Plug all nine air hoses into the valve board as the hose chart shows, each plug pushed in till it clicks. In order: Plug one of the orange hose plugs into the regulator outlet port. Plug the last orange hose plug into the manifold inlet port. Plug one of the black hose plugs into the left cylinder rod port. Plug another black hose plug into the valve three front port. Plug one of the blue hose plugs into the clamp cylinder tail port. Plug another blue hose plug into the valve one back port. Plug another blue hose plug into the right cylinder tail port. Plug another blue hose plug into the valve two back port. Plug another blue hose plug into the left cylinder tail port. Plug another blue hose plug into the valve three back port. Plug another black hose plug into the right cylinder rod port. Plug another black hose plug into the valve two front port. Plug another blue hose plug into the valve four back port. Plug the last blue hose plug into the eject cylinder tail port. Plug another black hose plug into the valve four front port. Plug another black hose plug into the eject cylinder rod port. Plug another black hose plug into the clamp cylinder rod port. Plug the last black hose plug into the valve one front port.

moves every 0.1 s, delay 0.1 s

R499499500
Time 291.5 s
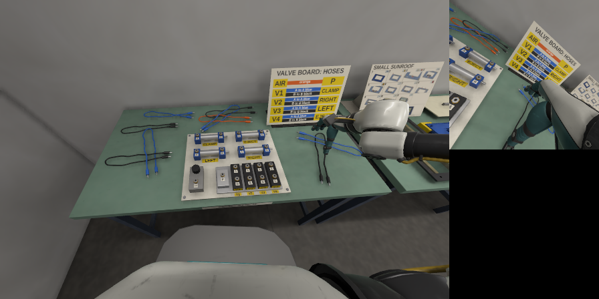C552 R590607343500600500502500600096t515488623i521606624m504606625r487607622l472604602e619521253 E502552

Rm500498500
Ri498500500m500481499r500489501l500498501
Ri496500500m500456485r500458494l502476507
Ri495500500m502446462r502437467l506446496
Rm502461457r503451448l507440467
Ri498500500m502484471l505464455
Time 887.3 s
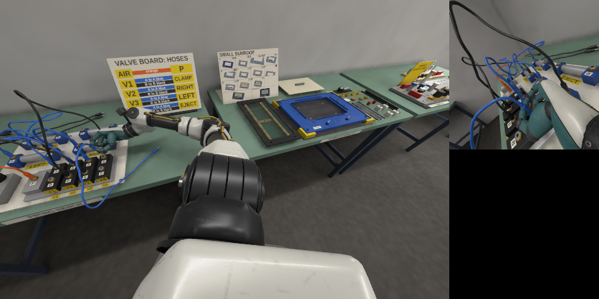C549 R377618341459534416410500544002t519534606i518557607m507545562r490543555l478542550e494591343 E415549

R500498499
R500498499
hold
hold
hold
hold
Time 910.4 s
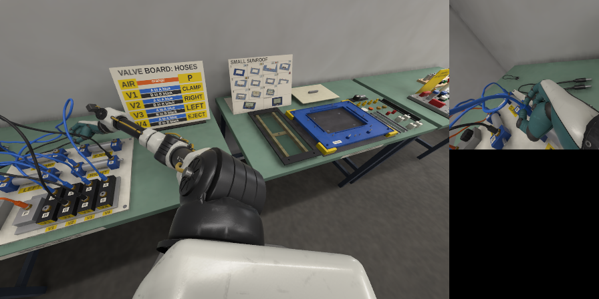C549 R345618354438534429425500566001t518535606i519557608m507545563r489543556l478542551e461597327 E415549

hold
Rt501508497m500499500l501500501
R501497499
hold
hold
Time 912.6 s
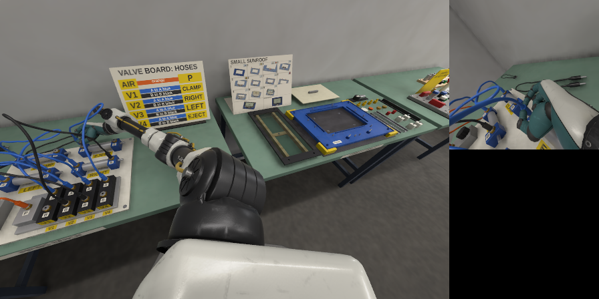C549 R348621356438534429425500566002t517534606i519557608m507545563r490543556l478542551e462597327 E415549

R500501498t503519490i504481485
Rt503521488i505479483
hold
hold
R502502497506500494500
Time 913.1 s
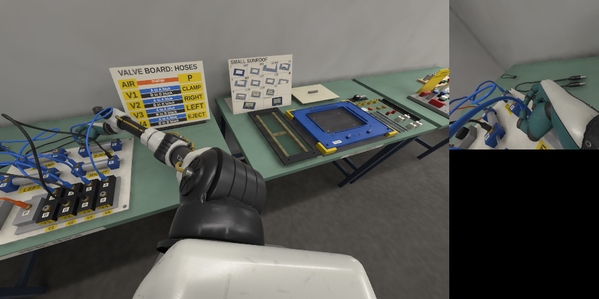C549 R347622357438534429425500566002t518534606i519557608m507545563r490543556l478542551e461596327 E415549

R502504496511500490500
R502507497508500492500
R503510498
R503510499501500499500
R503511498
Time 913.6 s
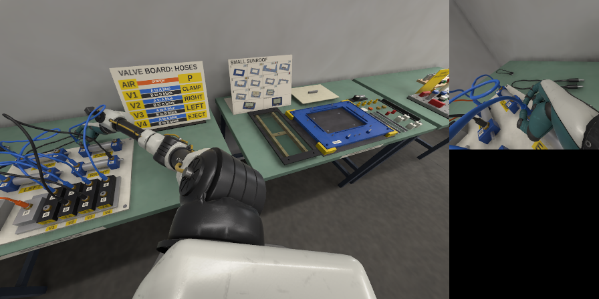C549 R347624356441546433425499566001t518535605i519557608m507545563r490543556l478542551e460598326 E415549

R504510498t503519490
R505510498
R505511499
Rt501520489i504479485
R504511500
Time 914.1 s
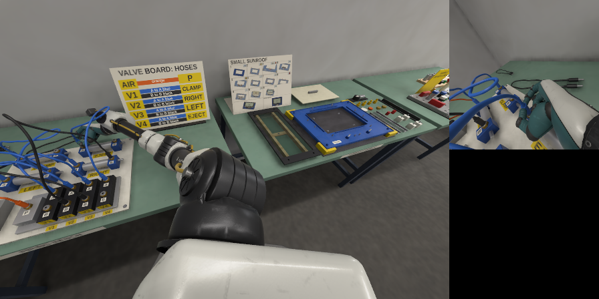C549 R347625356441546434425498566001t520535605i519558608m507545563r490543556l478542551e460598326 E415549

hold
R503511500
R502512499
R503512498
R504512497
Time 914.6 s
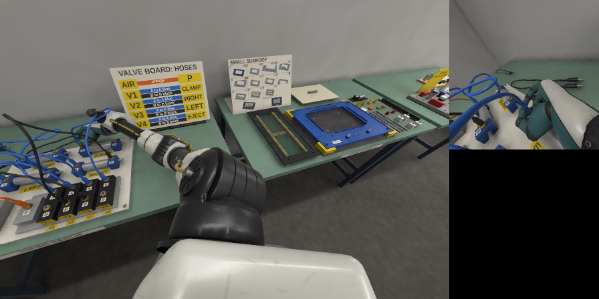C549 R347626357441547434425499566001t520536605i519558608m507545563r490543556l478542551e459597326 E415549

hold
R505509498
R504506498
R504503498
R504502498
hold
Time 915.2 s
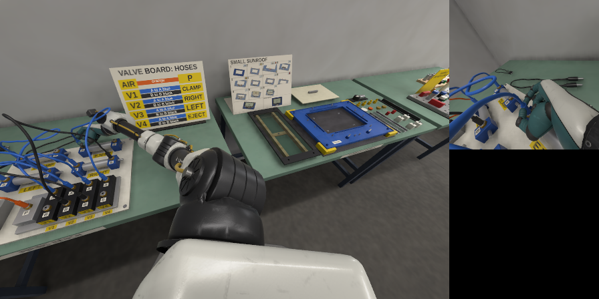C549 R347626356441547434425499566001t520536605i519558609m507545563r490543556l478542551e460598326 E415549

hold
R503500498t500510495i502488493
R502498499t500499500i500499500
Rt500498500i500502500
Rt501496500i500504500
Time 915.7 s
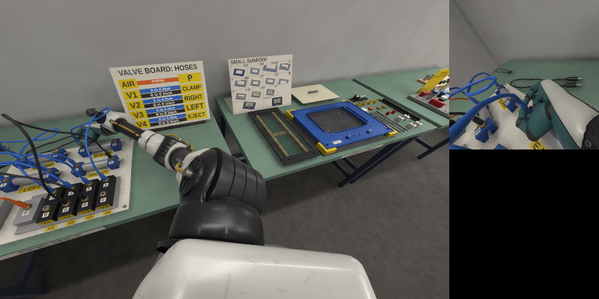C549 R347625356442547434425500566003t520534605i519559609m507545563r490543556l478542551e460598326 E415549

R502497499t499492501i499508499m500499503r500499502l500499501
R503494501t498493501i499507498m500499507r501497503l501497503
R506491504t498497501i499504499m500498507r500498506l500499504
R510489507i500500499m500500506r500499504l500499503
R515490513497500502500t499501500i500499500m500500504l501499505
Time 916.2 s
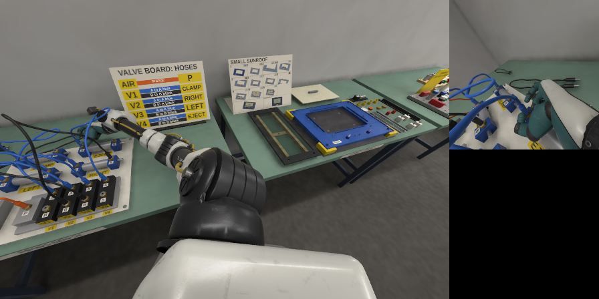C549 R349624358442547434425500566013t518527606i518567608m507543570r490540560l478540554e462598326 E415549

R518492516495500504500m500500503r500500502
R517493516495500505500r500500502l501500504
R514494513496500505500r500500502l500500502
R509496506m500500501r500500502
R504497500499500501500r500500502
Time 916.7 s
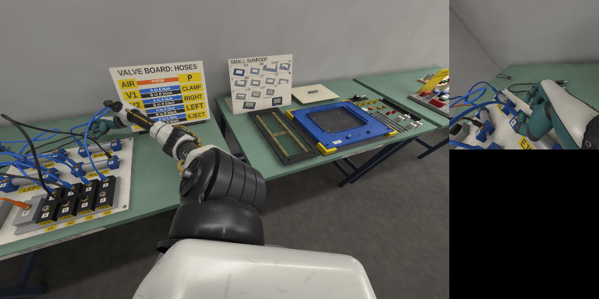C549 R356621366439538431425500566012t517528606i518566608m507543574r490540564l479539559e467594332 E415549

Rr500500502
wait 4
R501498498
hold
hold
hold
R503490500
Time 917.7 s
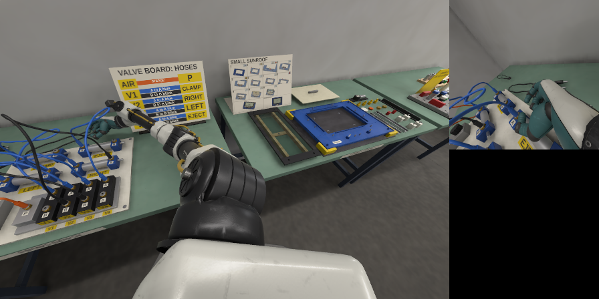C549 R356621366439537430425500566012t517528606i518566608m507543574r490540566l479539560e467594333 E415549

R505482502
R506479504
R506482503
R504488500
hold
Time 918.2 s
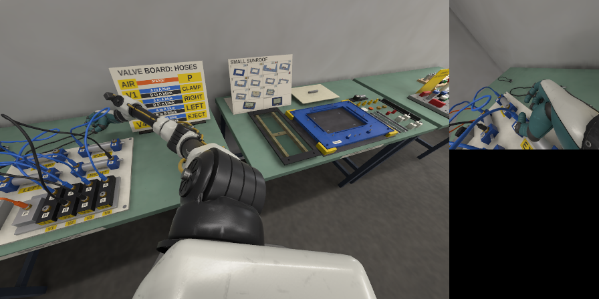C549 R358614368439538430425500566012t517528606i518566608m507543574r490540566l479539560e470593335 E415549

hold
hold
R501495498
R501489499e497490499
R502481499e497481499
R502473498e497475498
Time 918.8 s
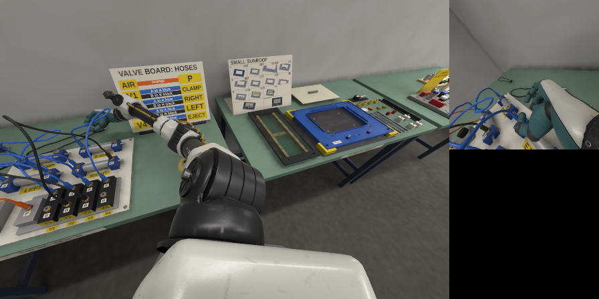C549 R357613368439537430425500566012t517528606i518566608m507543574r490540566l479539560e470593335 E415549

R502471497e497475499
R501474498e496475498
R501478498e496476498
R501478498e496476498
R501478499e497475499
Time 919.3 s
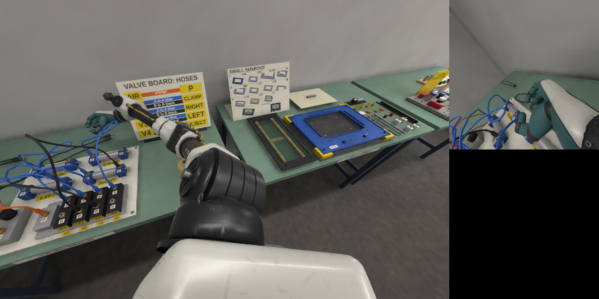C549 R355611368439537430425500566012t517528606i518566608m507543574r490540566l479539560e467593335 E415549

R502479499e497476499
R502479498e497477499
R501483498e496477498
R501491498e495484498
Re497493499
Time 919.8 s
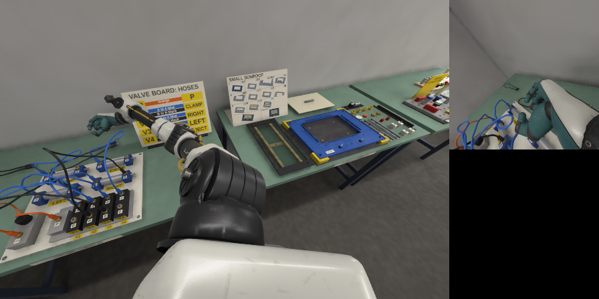C549 R353613368439537430425500566012t517528606i518566608m507543574r490540566l479539560e464592334 E415549

hold
hold
hold
R502486498500499501500
R501475497500498501500
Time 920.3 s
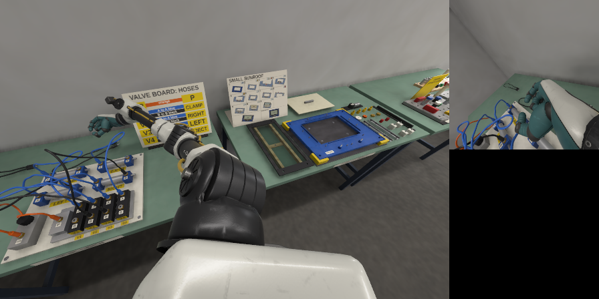C549 R353614368439537430425500566012t517528606i518566608m507543574r490540566l479539560e464591334 E415549

R501463497500498502500
R501457497500498504500
R501454497500498504500
R501457497500498503500
R502469497500499500500
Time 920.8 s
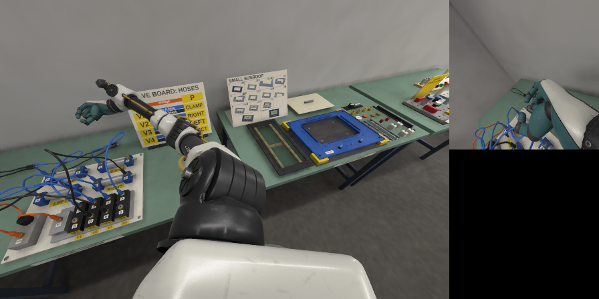C549 R353594367440534428422496563012t517528606i518566608m507543574r490540566l479539560e466588337 E415549

R503480497500500498500
R503489497
R502495498
hold
hold
B501500501
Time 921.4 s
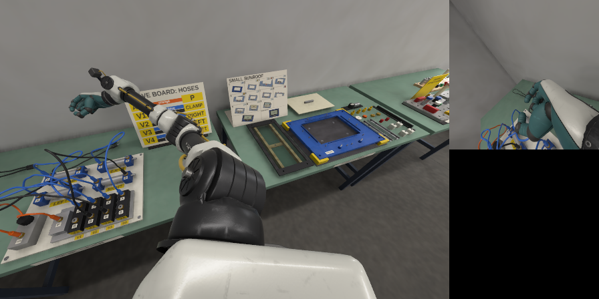C549 R354587367441535428422497563012t517528606i518566608m507543574r490540566l479539560e466585339 E415549

B505497509
B514492523
B524487538
B533483551
R493503501500500499500 B539480561
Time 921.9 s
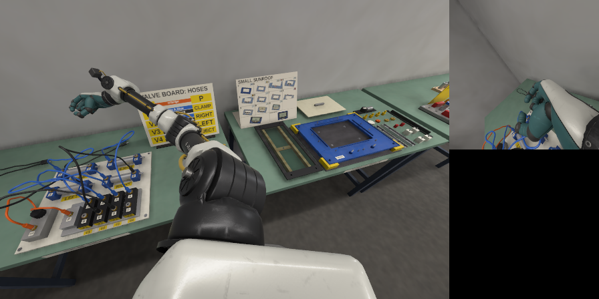C548 R353586368440535428422497563012t517528606i518566608m507543574r490540566l479539560e463585340 E415549

R496500499 B542478566
B541479565
B538480561
B531484551
B523488538
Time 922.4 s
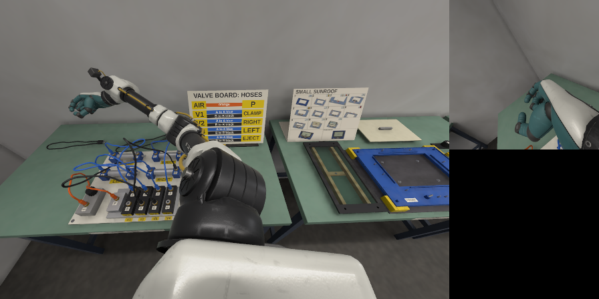C549 R354588366441536428422498563012t517528606i518566608m507543574r490540566l479539560e468585337 E415549

B514492523
hold
hold
hold
hold
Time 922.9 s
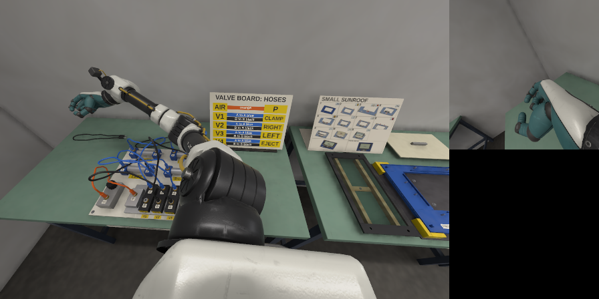C549 R355587366441536428422497563012t517528606i518566608m507543574r490540566l479539560e469585339 E415549

hold
hold
hold
hold
hold
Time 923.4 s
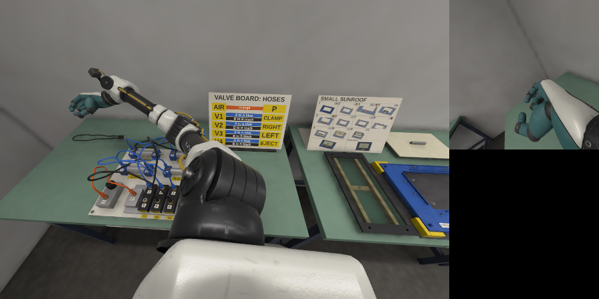C549 R354588367441535428422498563012t517528606i518566608m507543574r490540566l479539560e467585338 E415549

hold
R509497503503500497500
R516496509506499493500
R525495514508499489500
R531494518510500486500
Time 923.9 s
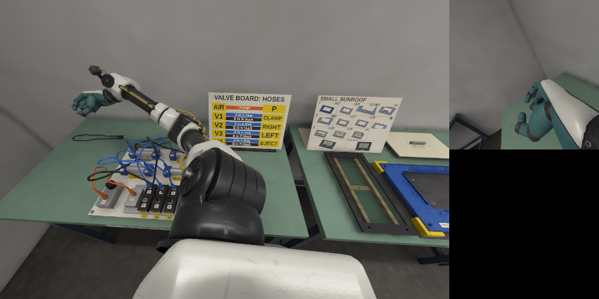C549 R357587369443541429422499562012t517528606i518566608m507543574r490540566l479539560e468584340 E415549

R539493522512501483500
R545493525514503480500
R548494527514504478500
R549497528514505477500
R549502528514507477500
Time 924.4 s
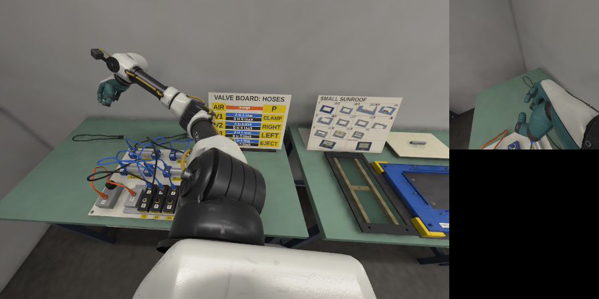C549 R378586383459572444426510566012t517528606i518566608m507543574r490540566l479539560e478575347 E415549

R549510527513508476500
R545520524510508477500
R542530522508509478500
R539536520507509479500
R539539518506508480500
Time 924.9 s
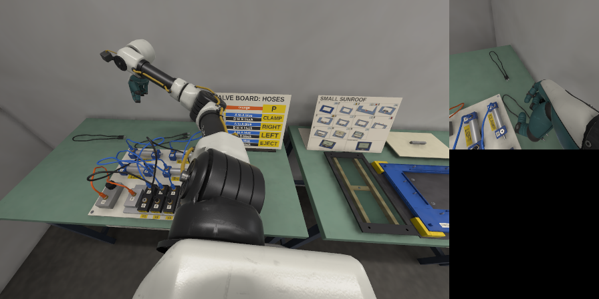C549 R403595398488593465443522579012t517528606i518566608m507543574r490540566l479539560e486570350 E415549

R538541517506508482500
R537542517507508484500
R537542516507507486500
R537543516508506487500
R536543516508506489500
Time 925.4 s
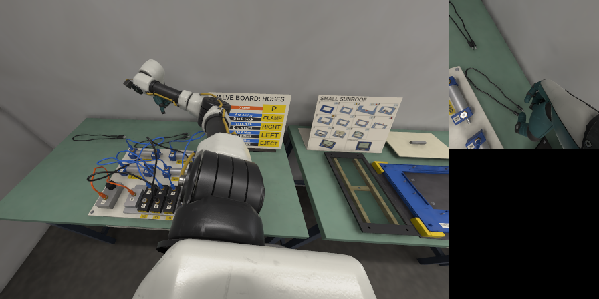C549 R424618410513596476464527589012t517528606i518566608m507543574r490540566l479539560e491575350 E415549

R534543514509505492500
R533543512509503496500
R530540511509501499500
R523533508509499503500
R516529504508498507500
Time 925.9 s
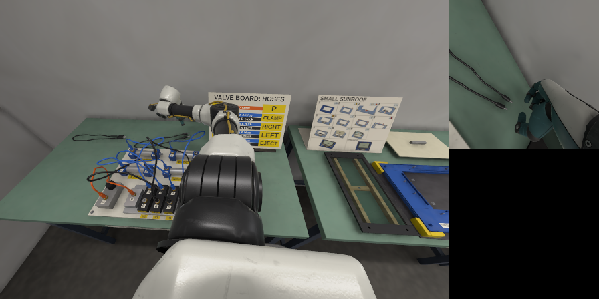C549 R441642419524597490473517595012t517528606i518566608m507543574r490540566l479539560e500579348 E415549

R510521502506497510500
R506516500504496511500
R503510497503495510500
R501508495501495509500
R500504494500496507500
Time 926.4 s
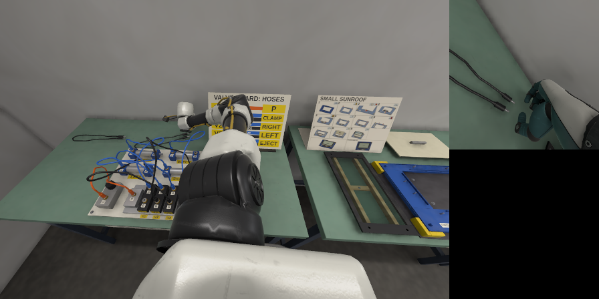C549 R446655421508600500466502594012t517528606i518566608m507543574r490540566l479539560e509572350 E415549

R501502494499497505500
R501499495500498503500
hold
hold
hold
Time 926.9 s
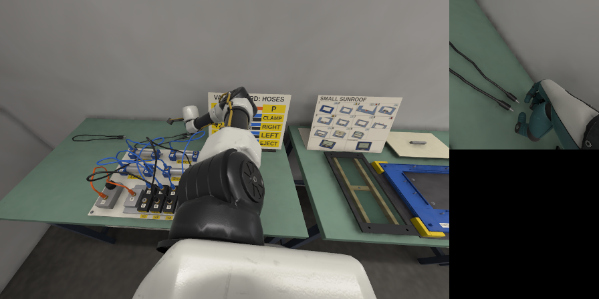C549 R445657420500600500461500592012t517528606i518566608m507543574r490540566l479539560e510568351 E415549

hold
hold
R501496497
hold
R501496497
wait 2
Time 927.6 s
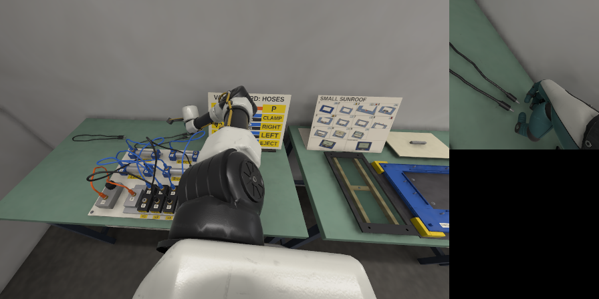C549 R445657420500600500462500592012t517528606i518566608m507543574r490540566l479539560e510567351 E415549

Rt498489501i498512500
Rt497483510i497521514
Rt498481515i498517515
Rt499487513i500508510
Ri500503504
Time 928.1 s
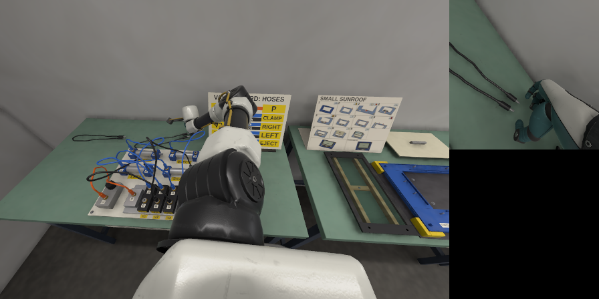C549 R445657420500600500462500592038t515512616i515586620m507543574r490540566l479539560e510567351 E415549

hold
Rt500499501
hold
hold
R494498487
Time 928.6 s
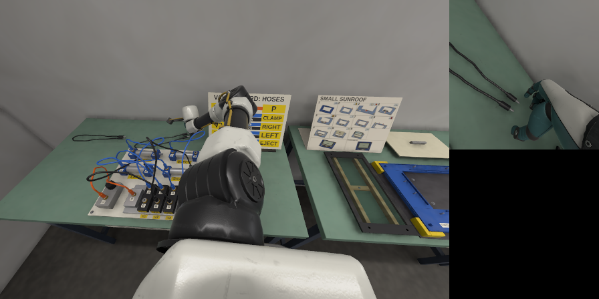C549 R445657420500600500462500592046t515505623i515589624m507543574r490540566l479539560e510567351 E415549

R488500478
R485501474
R486502476500499500500
R492507484
R498511493
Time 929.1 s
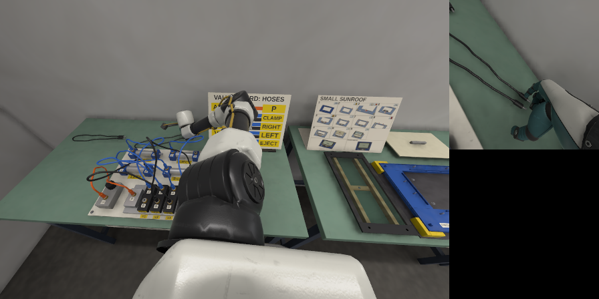C549 R439658411500600501461500592047t515504623i515589624m507543574r490540566l479539560e511572350 E415549

R501511497
R500508498
R500503497
R501499496
R503498494
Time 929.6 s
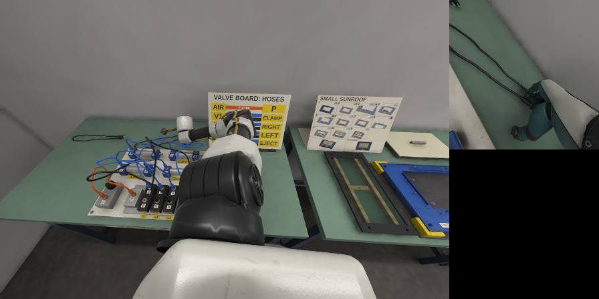C549 R439664409500600500461500592047t515504623i515589624m507543574r490540566l479539560e512584345 E415549

R503498493
R503497492
R503497492
R503498492
R503498492
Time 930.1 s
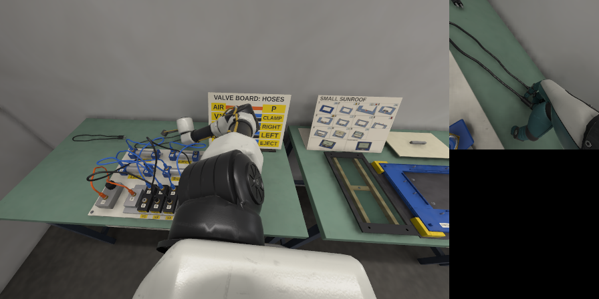C549 R440664406500600500461500592047t515504623i515589624m507543574r490540566l479539560e514579347 E415549

hold
hold
hold
hold
hold
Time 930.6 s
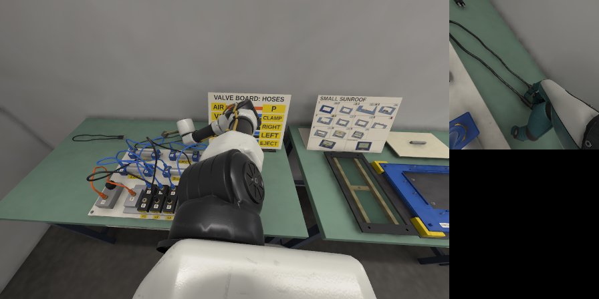C549 R441664404500600500461500592047t515504623i515589624m507543574r490540566l479539560e514577348 E415549

R500498499
hold
R500498499
hold
hold
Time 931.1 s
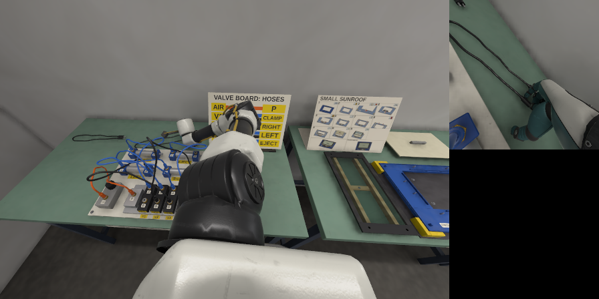C549 R440664405500600500461500592047t515504623i515589624m507543574r490540566l479539560e514577347 E415549

R500500501t500502498i500497495
R499502503t501508491i501489483
R498503504t501511484i501489484
R498504505t501510486i502491490
R498504504500500501500t501509492i502490498
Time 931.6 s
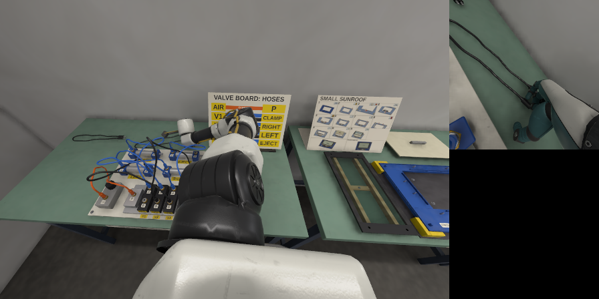C549 R440666406500600500461500592032t516513614i516578610m507543574r490540566l479539560e514583345 E415549

R498503503t501509497i501495500
R499501503t500504499i500495500
R499500503500500500500i500497500
R499499503i500497500
R498498503t500503500
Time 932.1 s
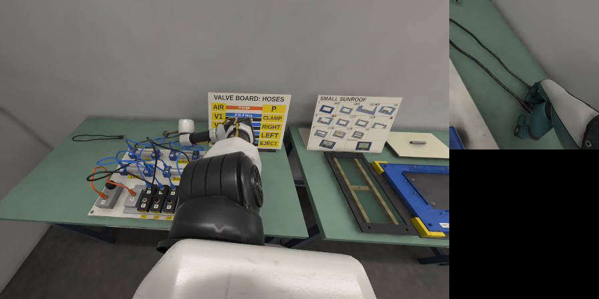C549 R439668409499600500461500592017t517523606i517568608m507543574r490540566l479539560e512589343 E415549

R499498503t501504500
R499498503t500501499i500498499
R498498502t501507497i502491496m500500498r500500498l500500498
R498497502t500502499i500497499m500501500r500500499l501500500
Rt501508498i501494498m500500498r500500498l500501498
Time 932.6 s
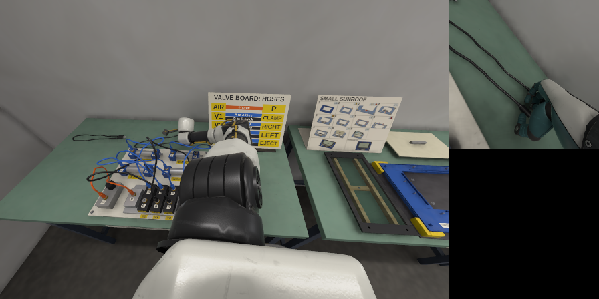C549 R438668411499600500461500592011t517527605i518563606m507543574r490540565l479539559e510591342 E415549

Rt500498502i499506502m500500501r500500501l500500501
hold
hold
Rr500500501
R501499499500501500500t500504500i500496500
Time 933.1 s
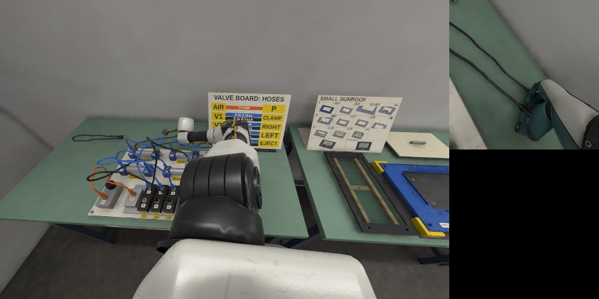C549 R438668412499600500461500592012t517528606i517567607m507543574r490540566l479539559e509591342 E415549

R501501498500506501500
R502504496500510501500t500504500i500496500
R501502497500507500500i500496500
R501500498500503500500i500496500
Rt500502500i500496500
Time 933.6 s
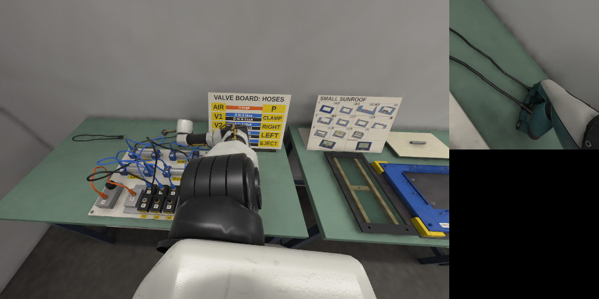C549 R438669411498600500470500595005t517532606i518561607m507543574r490540566l479539560e508594341 E415549

Rt500503500i500496501
Rt501502499i501497499
Rt501511494i502490494m500500497r500500497l500501498
Rt503519488i504483488l501500497
Rt503520488i504482488m500500497r500500497l501501497
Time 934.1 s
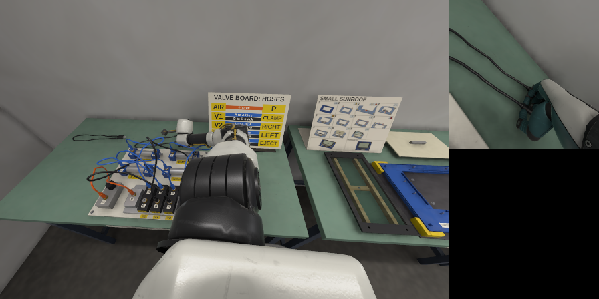C549 R439670411498600500471500596001t518535605i519558606m507543572r490540564l478539558e508594341 E415549

Rt503520488i504481489m500500497r500500497l501501498
Rm500500497r500500497l500500498
R500494501m500500497r500500497l500500498
R500486505499499500500i504481488m500500497r500500497l500500498
R500478505
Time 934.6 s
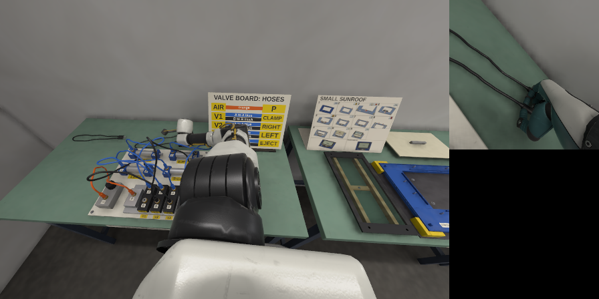C549 R439669412498600499470500596000t518536605i519557607m507543568r490540560l479540554e508594341 E415549

R500474501500500500500m500500497r500501498l500501498
R495468497502499498500
R486459497504495494500
R480453502505491490500m500501498r499501498l500501498
R479450510506489488500
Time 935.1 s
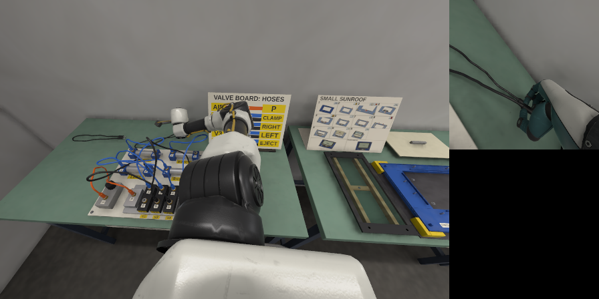C549 R435652413504600503465498594000t518536605i519557607m507543564r490541558l478541552e509578348 E415549

R481449514506487487500
R483450513506486487500m500501500r500502499
R482450510507483487500
R481448507510480487500
R481449504513479487500
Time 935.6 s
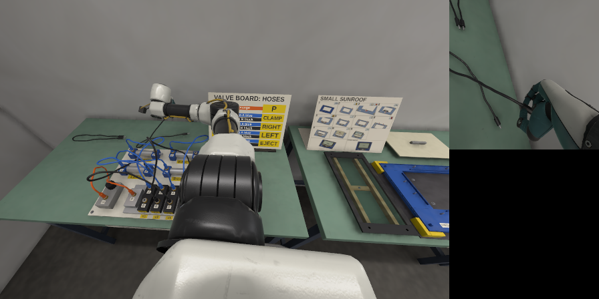C549 R425626421524595519441499581001t518536605i519557607m507545563r490543555l478542550e499577349 E415549

R481449502516479488500
R481451500517480490500
R481450499518481491500
R482449499518482491500
R483447498518483491500
